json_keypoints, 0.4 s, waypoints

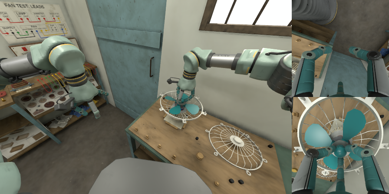R 572 -142 209, 0 -1 -100, 84 -54 1, 29, tips 0 -22 146, 20 11 146, -19 12 146. L 364 278 270, 0 0 -100, -38 92 0, 102, tips 0 34 146, 29 -17 146, -95 -55 130. Base. Camera 111 13 593, 76 10 -64, 13 -99 0
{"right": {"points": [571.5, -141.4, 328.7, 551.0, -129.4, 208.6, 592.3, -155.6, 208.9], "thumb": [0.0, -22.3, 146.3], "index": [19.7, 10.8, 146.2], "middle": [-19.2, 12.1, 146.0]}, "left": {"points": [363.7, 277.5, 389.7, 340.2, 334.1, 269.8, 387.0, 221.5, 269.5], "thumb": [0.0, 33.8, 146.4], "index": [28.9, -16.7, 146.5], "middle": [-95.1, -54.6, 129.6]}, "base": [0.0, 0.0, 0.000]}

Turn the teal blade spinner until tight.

{"right": {"points": [571.8, -141.5, 329.5, 573.6, -126.9, 209.3, 570.3, -158.6, 209.6], "thumb": [0.0, 2.8, 132.9], "index": [-9.3, -5.2, 126.2], "middle": [10.8, -6.9, 125.0]}, "left": {"points": [363.5, 277.2, 389.8, 340.1, 333.9, 270.0, 386.9, 221.2, 269.6], "thumb": [0.0, 34.1, 146.2], "index": [28.3, -16.3, 146.5], "middle": [-95.1, -54.5, 129.6]}, "base": [0.0, 0.1, 0.000]}
